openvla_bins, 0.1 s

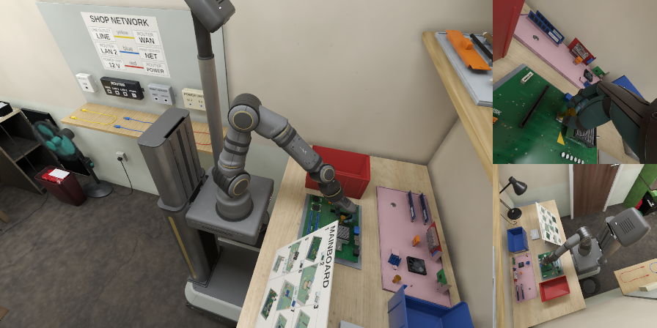R 344 192 897, 3 72 69, 86 33 -39, 13, tips 13 26 105, 20 52 105, 6 52 105. Base. Camera 839, -3 -72 -69

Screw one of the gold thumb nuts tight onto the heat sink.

128 128 128 128 149 147 0 128 124 128 128 127 129 128 126 129 128 128 128
